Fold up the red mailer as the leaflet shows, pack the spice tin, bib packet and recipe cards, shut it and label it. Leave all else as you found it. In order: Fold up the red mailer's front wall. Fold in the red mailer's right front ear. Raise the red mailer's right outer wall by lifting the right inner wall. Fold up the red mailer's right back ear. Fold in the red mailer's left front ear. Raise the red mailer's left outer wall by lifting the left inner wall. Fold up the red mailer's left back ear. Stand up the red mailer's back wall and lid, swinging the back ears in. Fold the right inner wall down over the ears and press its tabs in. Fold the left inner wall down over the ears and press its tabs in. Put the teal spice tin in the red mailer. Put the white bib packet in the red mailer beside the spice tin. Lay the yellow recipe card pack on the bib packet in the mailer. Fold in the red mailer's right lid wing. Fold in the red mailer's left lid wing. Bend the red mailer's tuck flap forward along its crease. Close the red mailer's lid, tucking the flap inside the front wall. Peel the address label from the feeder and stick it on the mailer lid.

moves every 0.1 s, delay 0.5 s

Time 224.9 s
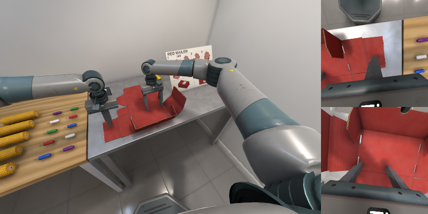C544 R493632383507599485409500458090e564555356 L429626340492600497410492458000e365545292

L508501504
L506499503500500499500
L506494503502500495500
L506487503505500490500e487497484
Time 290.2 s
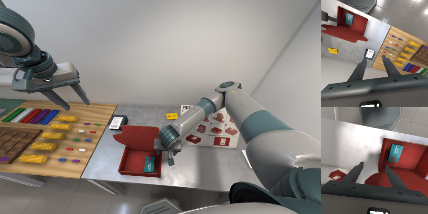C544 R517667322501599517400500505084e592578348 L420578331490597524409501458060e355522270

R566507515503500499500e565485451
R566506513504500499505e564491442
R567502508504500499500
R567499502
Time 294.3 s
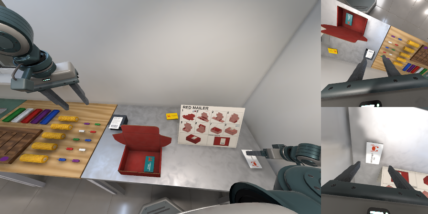C544 R652674322501592540400500503108e665544248 L419578332490597524409501458060e354522270

R499509497
R499503498500500500497
hold
R499499500500500499497
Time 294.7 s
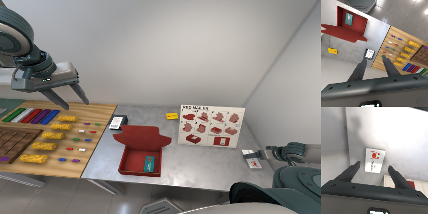C544 R654689321501596529400500504108e665551262 L419578332490597524409501458060e354522270

hold
R499499499500500500497
hold
R499499498501500500497
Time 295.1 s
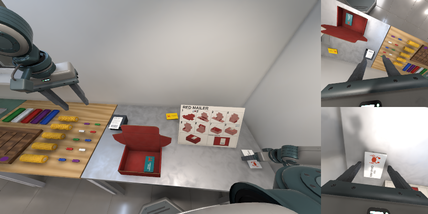C544 R654693322501596529400500504102e665553265 L418578332490597524409501458060e354522270

hold
R500499499500500500497
hold
R500499499500500500497
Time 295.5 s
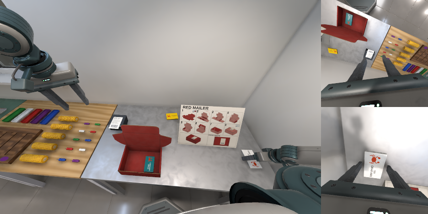C544 R654693322501596529400500504096e665553264 L418578332490597524409501458060e354522270

hold
R499498499500500500497
hold
R499499499500500500497
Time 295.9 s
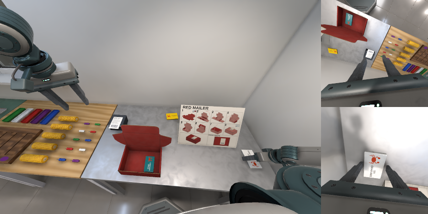C544 R654693322501596529400500504090e665553265 L418578332490597524409501458060e354522270

hold
R499499499500500500497
hold
R499499498500500500497
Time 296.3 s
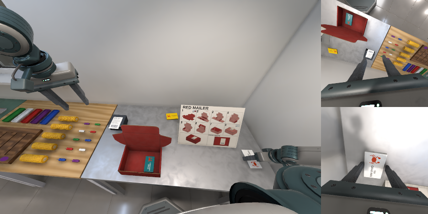C544 R654693322501596529400500504084e665553265 L418578332490597524409501458060e354522270

hold
R499499498500500500497
hold
R499499499500500500497
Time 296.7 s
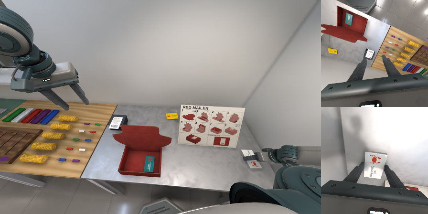C544 R654693322501596529400500504078e665553265 L418578332490597524409501458060e354522270

hold
R499495499501500500497
R496477499
R489459500500500500500
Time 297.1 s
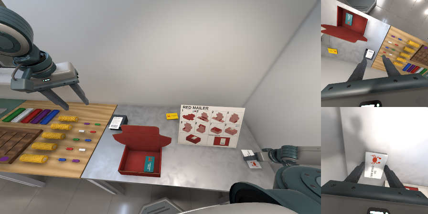C544 R654693321501596529400500504074e665553265 L418578332490597524409501458060e354522270

R470459500498500499500
R450471502497500500497
R436486504497500500500
R432493505497500500500
R431496505496500500500
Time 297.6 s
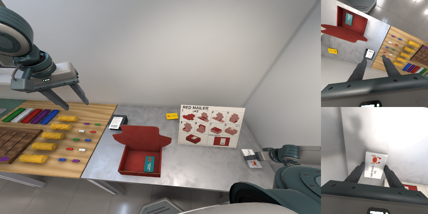C544 R653688321501596529400500504074e665549261 L418578332489597524409500458060e354522270

R431497504496500500500
R431497503496500500500
R430496503497500501500
R430495501497500501500
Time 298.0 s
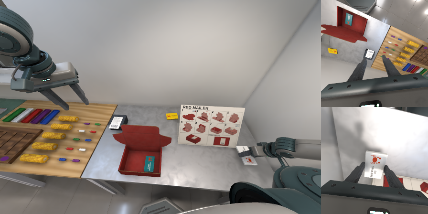C544 R634680323501597526400500504074e665549262 L418578332490597524409501458060e354522271

R430495500496501501500e480528554
R430494497496501501500e476526557
R431493496496500501500e469526560
R431493493496500500500e466529559
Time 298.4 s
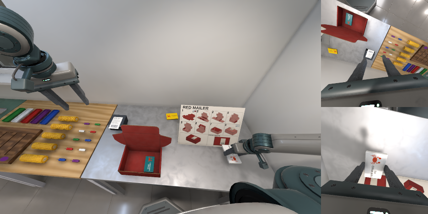C544 R610680325502598521400501504074e663557275 L419578332490597524409501458060e354522270

R431493492496500500500e460530560
R431493492496501501500e454529559
R431492492496501501500e447527559
R431491492496500501500
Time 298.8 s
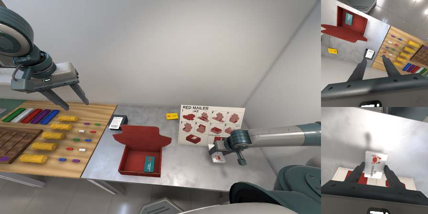C544 R586678325501599517400500505074e655567294 L419578332490597524409501458060e354522270

R431491490497500501500
R432490487498500500500
R433489484e429524546
R433487483e425521542
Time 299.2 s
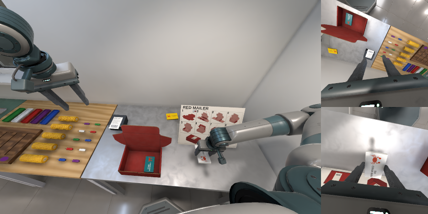C544 R563676322501599512400500506074e641577314 L419578331490597524409501458060e354522270

R434487483e423518537
R433488486501500501500e422518530
R433490490502500501500e420516524
R432493496504500501500e419514518
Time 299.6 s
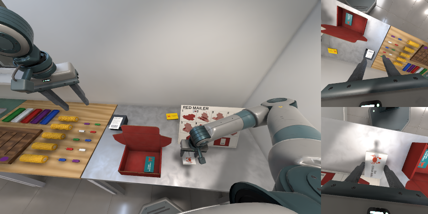C544 R539673319501600509400500506074e619586331 L419578331490597524409501458060e355522270

R432495500505500500500e419510514
R432496502506500500500
R432496504506500500500
R432496505507500500500
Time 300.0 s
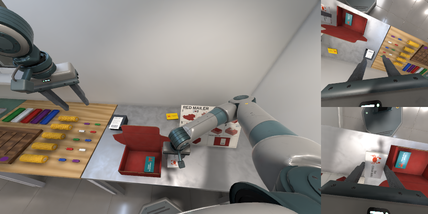C544 R516669314501600510400500506074e592593343 L419578331490597524409501458060e355522270

R432497505509500500500e426501496
R432496506510500500500e426497493
R436496506510499501500
R455497504
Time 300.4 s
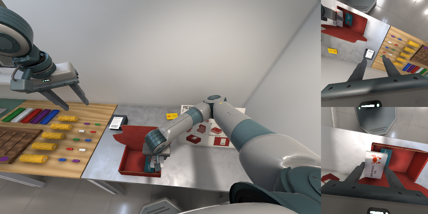C544 R493668315502599516400500506074e564596347 L419578331490597524409501458060e355522270

hold
R496498501501500501500
hold
hold
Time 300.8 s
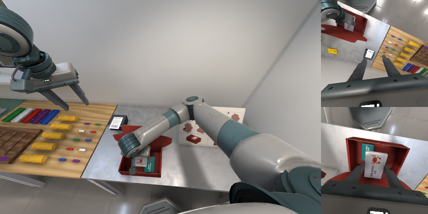C544 R469667317502596526400501507074e539596345 L419578331490597524409501458060e355522270

R501499499
hold
L501499499
R502500499 L503499499
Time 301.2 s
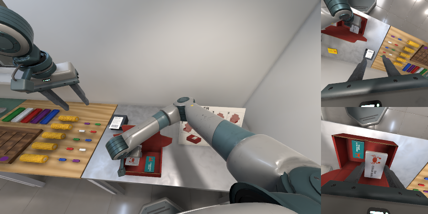C544 R463666318502596529400500506074e534596344 L419578331490597524409501458060e356522270

hold
hold
hold
hold
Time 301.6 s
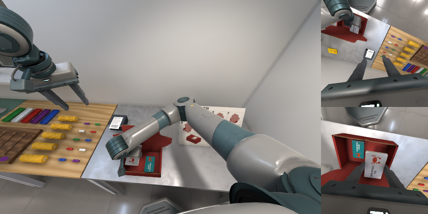C544 R463666318502596529400500506074e534596344 L419578331490597524409501458060e355522270

hold
R501520500502501499500
R501542500504501499500e497521489
R502557500e499528486
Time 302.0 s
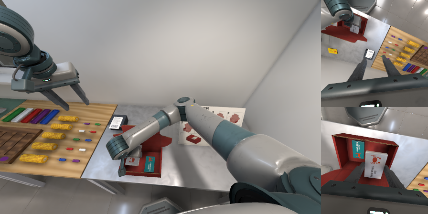C544 R463667318501596529400500506074e534596344 L419578331490597524409501458060e355522270

R501556500e501527486
R502545500501500501500e503522489
R502533499
R502519499
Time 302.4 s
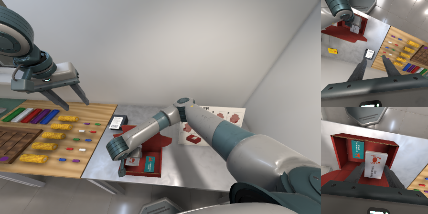C544 R463673318503595530400501507074e533599342 L419578331490597524409501458060e356522270

R501511499500500500514
R501504499500500500500
hold
hold
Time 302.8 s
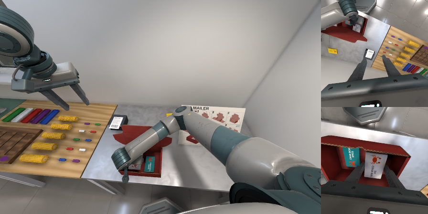C544 R463690318503595532400500507074e533608338 L419578331490597524409501458060e356522270

R501497500
R501487500
R501475500
R501463499e498481510
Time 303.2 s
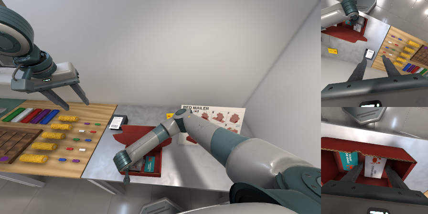C544 R463693318503595532400500507088e533609337 L419578331490597524409501458060e356522270

R501457499500500500503e497478511
R501453499e496475512
R501453499e497476511
R501453500e496475511
R502456500e494470511
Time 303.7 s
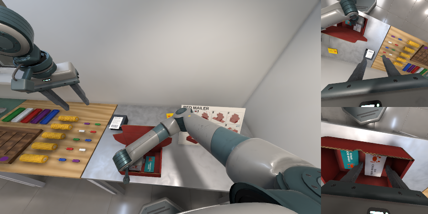C544 R463688318502595532400500507088e534606339 L419578331490597524409501458060e356522270

R502469499e494475509
R501483499
hold
hold
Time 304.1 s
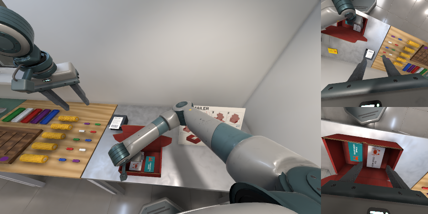C544 R463672318502595532400500507091e532598343 L419578331490597524409501458060e356522270

hold
hold
hold
R502499499 L503499499
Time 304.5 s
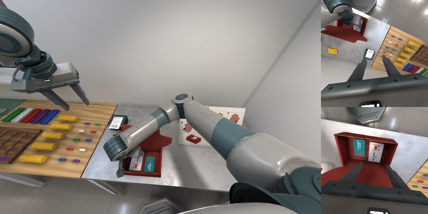C544 R463662318502595532400500507091e531591345 L419578331490597524409501458060e356522270

R503499500
L503498499
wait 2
L502499499
hold
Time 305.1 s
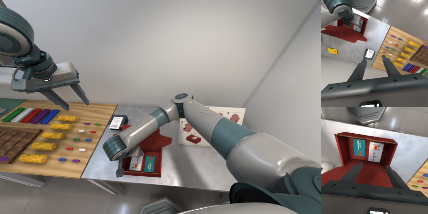C544 R464662318503595532400500507091e531591345 L420578331490597524409501458060e356522270

R502488500500502500500e497484505
R505466501500507500500e493463510
R507446502499512501500e493445514
R509436502499514501500e494433514
R510434502499514500503e496427512
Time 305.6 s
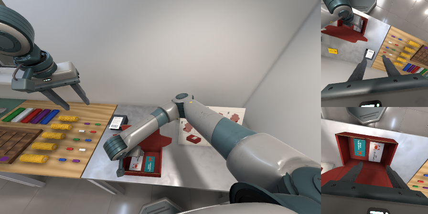C544 R464662319503595532400500507091e531591345 L420578331490597524409501458060e356522270

R510433502499514500500e498427508
R510434503498515500500e502426505 Le501500501
R511434504498515500500e506429501
R515442513498516500500e518442502
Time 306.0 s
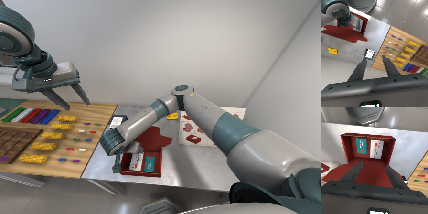C544 R465648319505595531402499518091e529576349 L420578331490597524409501458060e356522270

R523453526498517500500e532458504
R530470540499517500500e544474507
R535485549499516501500e552486508
R536495554499515501503
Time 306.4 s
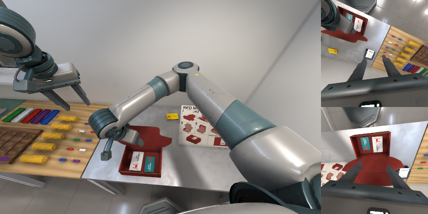C544 R469625321510595529406500535094e529550351 L420578331490597524409501458060e356522270

R535501556499515501500
R533503556499515500500
R531505556500515500500
R530510556500514500500
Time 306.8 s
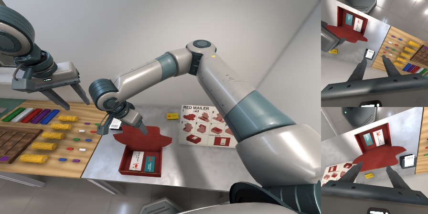C544 R477612333515596524415500553094e543538353 L420578331490597524409501458060e356521270

R529517554500514501500 L501499499
R529526551500515501500
R529534547500515501500
R529539543500514501503e519523500
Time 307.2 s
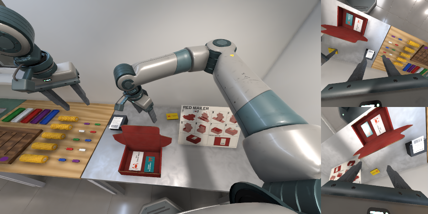C544 R488613352518596519426501567097e559540354 L420578331490597524409501458060e355521270

R527542540501514501500
R527543539501514501500
R526544539501514501500
R526544540500514502500
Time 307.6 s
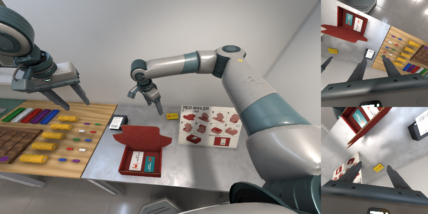C544 R498621370521597515439501579097e568546355 L420578331490597524409501458060e355522270

R527544540500515502500
R527544539500515502500
R527544539501514501500e495526498
R527544538501514501503e491525498
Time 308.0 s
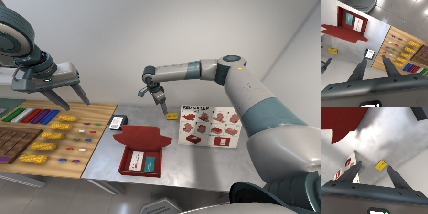C544 R507637384522597511453501589100e573555355 L420578331490597524409501458060e355522270

R527544537501514501500
R528545536501514501500
R528545535501514501500
R523537527501512501500
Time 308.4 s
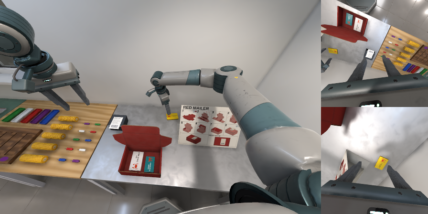C544 R516652398522597506470501595100e574565354 L420578331490597524409501458060e355522270

R514522516
R505508505
hold
hold
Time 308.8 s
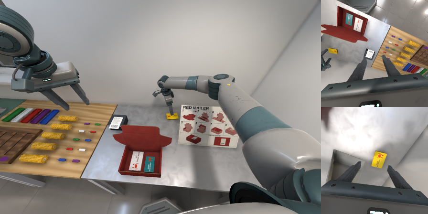C544 R526668412522598502487501599103e569574353 L420578331490597524409501458060e355521270

hold
hold
hold
R499499499 L500500499
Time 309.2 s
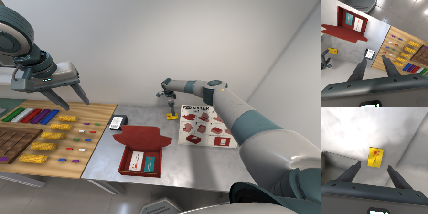C544 R529674416521598501493501600103e566579352 L420578331490597524409501458060e355521269

R499498499 L500499499
L500499499
hold
hold
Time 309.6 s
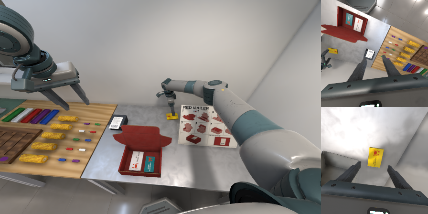C544 R529674416521598501493500600103e566579352 L420578331490597524409501458060e355521270

hold
R501519500
R501537501500499500500
R500549500
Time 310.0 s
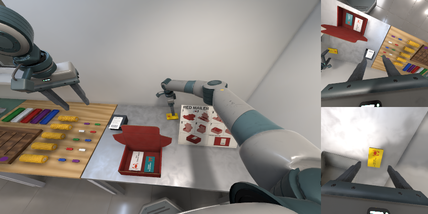C544 R529674416521598501493500600103e566579352 L419578331490597524409501458060e355521270

R500545500
R500534499
R501522498501500500497
R501510499
hold
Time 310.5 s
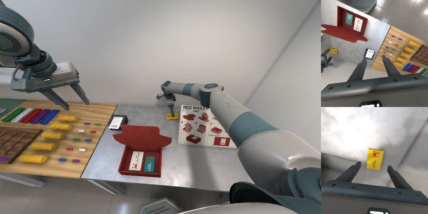C544 R529684417521598501492501600103e561585351 L419578331490597524409501458060e355521270

R501500498500500501497
hold
R501499498500500500497
R501498498
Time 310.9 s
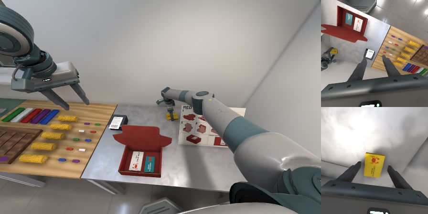C544 R529693417521598501492500600100e555592348 L419578331490597524409501458060e355521269

R501498498500500500497
hold
R501498498500500500497
hold
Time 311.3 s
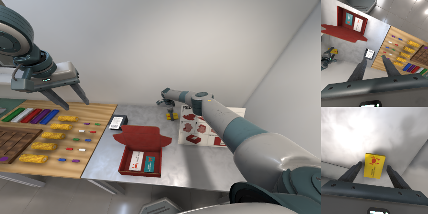C544 R529694417521598501492500600094e555592348 L419578331490597524409501458060e355522270

R501498498501500500497
hold
R501498499500500500497
hold
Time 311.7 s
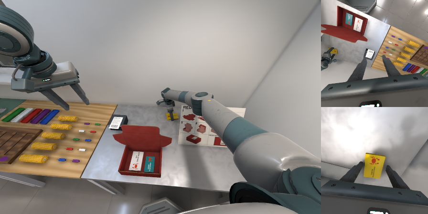C544 R529694417521598501492500600088e555592348 L419578331490597524409501458060e355522270

R500499498500500500497
hold
R502499498500500500497
R502498498
